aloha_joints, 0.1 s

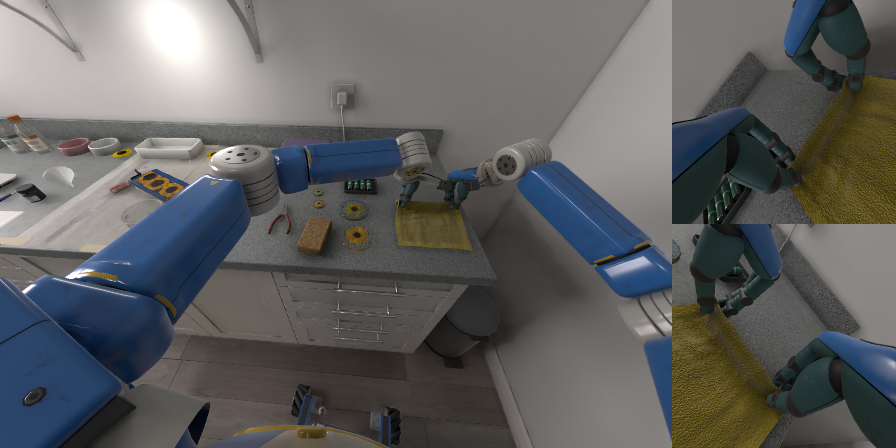R joints 54 49 -37 82 61 -68 10, 703 -209 34, 1 -1 -100, 92 40 1, 3, tips 15 35 125, 22 52 126, 4 53 126. L joints 84 23 -73 71 55 -67 60, 686 -79 35, 1 1 -100, -98 19 -1, 3, tips 15 -33 126, 22 -52 126, 4 -50 127. Torso joints 567. Base. Head 12 45. Camera 136 15 460, 69 15 -71, 21 -98 0
[1.474, 0.399, -1.275, 1.235, 0.952, -1.175, 1.046, 0.03, 0.015, -0.033, 0.126, 0.022, -0.052, 0.126, 0.004, -0.050, 0.127, 0.951, 0.851, -0.643, 1.438, 1.064, -1.184, 0.182, 0.03, 0.015, 0.035, 0.125, 0.022, 0.052, 0.126, 0.004, 0.053, 0.126, 0.567, 0.000, 0.000, 0.000, 0.209, 0.787]

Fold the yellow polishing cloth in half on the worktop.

[1.498, 0.451, -1.313, 1.421, 0.826, -1.227, 1.203, 0.00, 0.020, -0.073, 0.107, 0.019, -0.028, 0.114, 0.005, -0.040, 0.119, 0.858, 0.944, -0.601, 1.642, 1.000, -1.114, 0.275, 0.00, 0.015, 0.038, 0.124, 0.021, 0.049, 0.125, 0.004, 0.048, 0.125, 0.572, 0.000, 0.000, 0.000, 0.209, 0.787]
